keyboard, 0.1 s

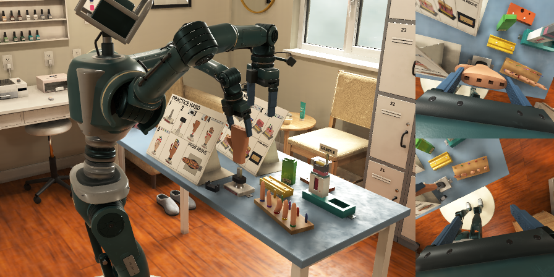R 159 379 1305, 0 100 0, 40 0 -92, 110. L 126 558 1611, 21 97 11, 58 -3 -81, 90. Base. Camera 806, 0 35 94, 100 -1 0

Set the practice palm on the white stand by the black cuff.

L> f1 x10
